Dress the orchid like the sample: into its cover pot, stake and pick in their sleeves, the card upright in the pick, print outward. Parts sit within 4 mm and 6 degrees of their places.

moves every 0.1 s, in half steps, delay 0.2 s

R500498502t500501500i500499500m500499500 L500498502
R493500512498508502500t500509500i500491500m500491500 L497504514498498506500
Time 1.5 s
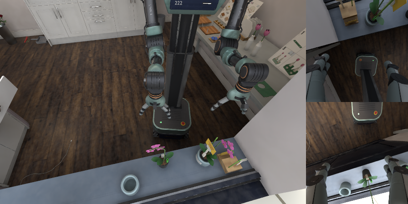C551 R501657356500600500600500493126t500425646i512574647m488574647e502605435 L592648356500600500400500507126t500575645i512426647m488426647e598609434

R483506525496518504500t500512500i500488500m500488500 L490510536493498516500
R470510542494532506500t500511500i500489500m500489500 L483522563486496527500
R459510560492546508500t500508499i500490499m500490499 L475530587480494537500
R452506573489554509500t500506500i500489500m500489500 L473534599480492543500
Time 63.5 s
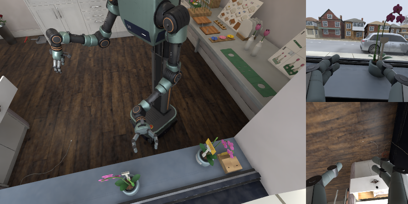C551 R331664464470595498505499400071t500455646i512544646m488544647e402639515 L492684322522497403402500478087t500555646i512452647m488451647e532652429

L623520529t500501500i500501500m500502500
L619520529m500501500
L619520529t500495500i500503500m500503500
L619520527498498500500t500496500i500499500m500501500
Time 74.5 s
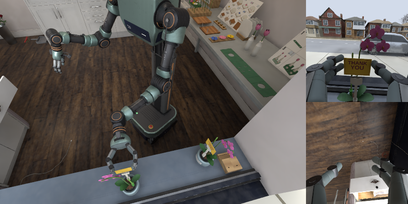C551 R331664463470595498505499400071t500455646i512544646m488544647e402639515 L468656290524500403403500476064t500542646i512461647m488461647e511646402

L502510502
L502510502
L502508498502500500500
L502508496
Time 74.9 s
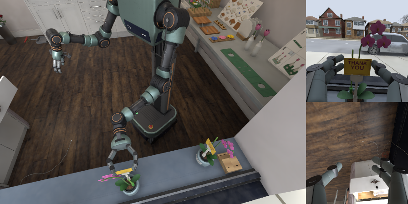C551 R331664463470595498505499400071t500455646i512544646m488544647e402639515 L468659290524500403403500476064t500542646i512461647m488461647e510646402

L504508496502500500500
L504508496504500502500
hold
L502500500
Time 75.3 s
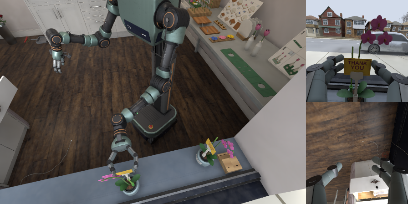C551 R331664463470595498505499400071t500455646i512544646m488544647e402639515 L468661289524501403403500476064t500542646i512461647m488461647e510646401

hold
L502498502
hold
Lt500499500i500501500m500501500
Lt500501500i500499500m500499500
Lt500502500i500498500m500498500
Lt500504500i500496500m500496500
Lt500503500
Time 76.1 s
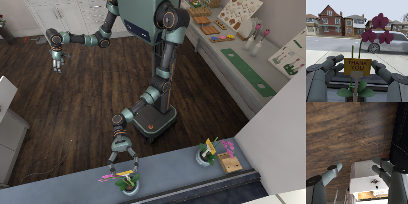C551 R331664463470595498505499400071t500455646i512544646m488544647e402639515 L469661288524502403403500476065t500543646i512461647m488461647e510646401

Lt500501500i500497500m500496500
Li500498500m500498500
hold
hold
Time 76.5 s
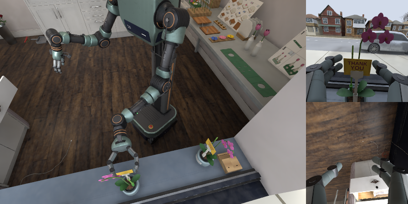C551 R331664463470595498505499400071t500455646i512544646m488544647e402639515 L469661288524502403403500476072t500546646i512457647m488457647e510646401

hold
hold
hold
hold
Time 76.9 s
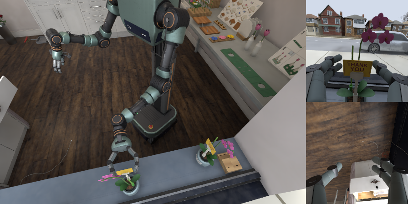C551 R331664463470595498505499400071t500455646i512544646m488544647e402639515 L469661288524502403403500476072t500545646i512457647m488457647e510646401

hold
hold
L502500508488502497500
L499502514478502495500
L497502512484502495500
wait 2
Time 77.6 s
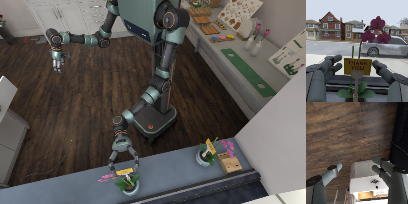C551 R331664463470595498505499400071t500455646i512544646m488544647e402639515 L468662290523493403403500477072t500545646i512457647m488457647e509646402

hold
Lt500496500i500505500m500505500
hold
Lt500496500i500505500m500505500
Lt500496500i500505500m500505500
Lt500500499i500505500m500505500
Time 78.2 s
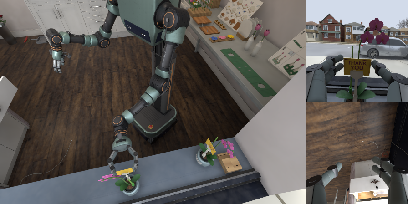C551 R331664463470595498505499400071t500455646i512544646m488544647e402639515 L468662290522492403403500478065t500542646i512460647m488460647e509646402

Lt500498500i500501500m500501500
hold
hold
L502498500502500502500
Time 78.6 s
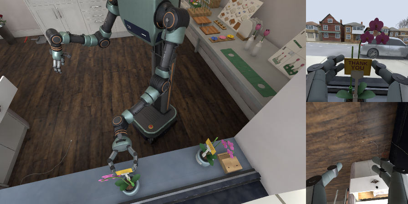C551 R331664463470595498505499400071t500455646i512544646m488544647e402639515 L468662290522492403403500478064t500543646i512462647m488462647e509646402

L504498498504500502500
L504498496506500502500
L504498494508500502500
L504496494510498503500
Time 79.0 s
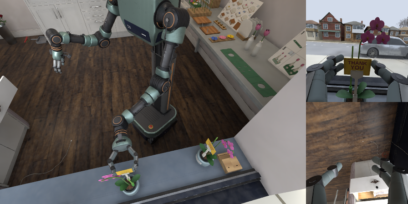C551 R331664463470595498505499400071t500455646i512544646m488544647e402639515 L468662290522494403403500478064t500542646i512461647m488461647e509646402

L504496494510498503500
L502496496508500502500
L502498496506500502500
hold
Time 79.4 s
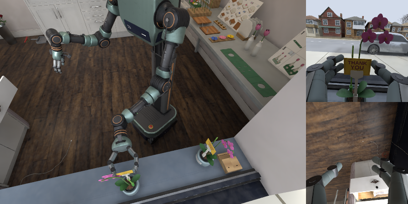C551 R331664463470595498505499400071t500455646i512544646m488544647e402639515 L469661288523501403403500477064t500542646i512461647m488461647e510646401

hold
L502498502
hold
hold
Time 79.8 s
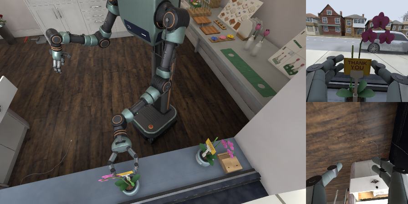C551 R331664463470595498505499400071t500455646i512544646m488544647e402639515 L469662288523503403403500477064t500542646i512461647m488461647e510646401

hold
Lt500499500
Lt500501500i500499500m500499500
Lt500502500i500497500m500497500
Lt500504500i500496500m500496500
Lt500503500
Lt500501500i500497500m500497500
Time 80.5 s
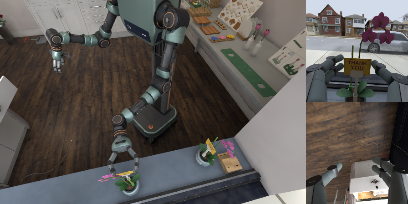C551 R331664463470595498505499400071t500455646i512544646m488544647e402639515 L469662288523503403403500477067t500543646i512459647m488459647e510646401

hold
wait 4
L499498514t500504500i500496500m500496500
L494498530
L489498549
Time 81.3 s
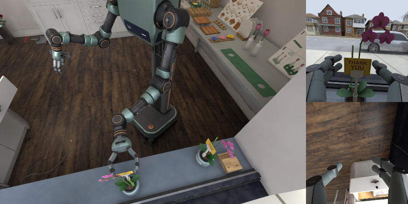C551 R331664463470595498505499400071t500455646i512544646m488544647e402639515 L469662288523503403403500477072t500545646i512456647m488456647e510646401

L486496565
L484498581
L479498591
L482498581
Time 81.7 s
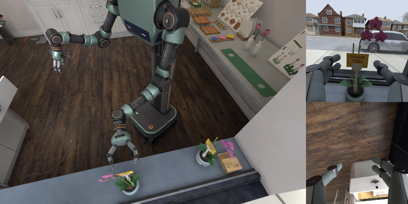C551 R331664463470595498505500400071t500455646i512544646m488544647e402639515 L466662297523503403403500477079t500549646i512453647m488453647e510648409

L489498557
L494498530
hold
hold
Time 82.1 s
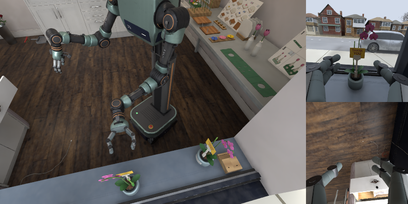C551 R331664464470595498505499400071t500455646i512544646m488544647e402639515 L463661314523503403403500477079t500549646i512453647m488453647e509650423

hold
hold
hold
hold
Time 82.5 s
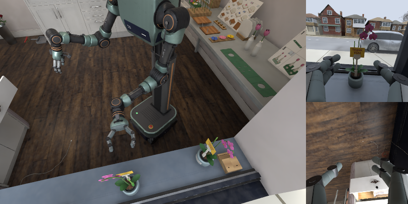C551 R331664463470595498505499400071t500455646i512544646m488544647e402639515 L462661315523503403403500477079t500549646i512453647m488453647e508650424

hold
hold
hold
hold
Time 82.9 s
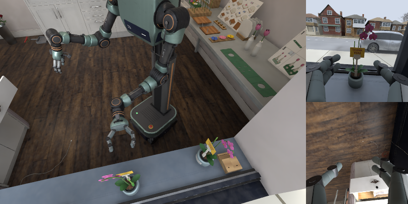C551 R331664463470595498505499400071t500455646i512544646m488544647e402639515 L462661315523503403403500477079t500549646i512453647m488453647e508650424

hold
hold
hold
hold
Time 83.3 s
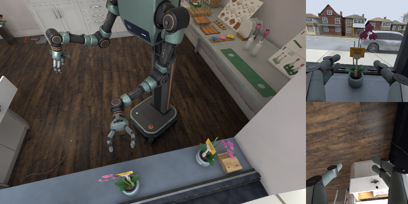C551 R331664463470595498505499400071t500455646i512544646m488544647e402639515 L462661315523503403403500477079t500549646i512453647m488453647e508650424

done
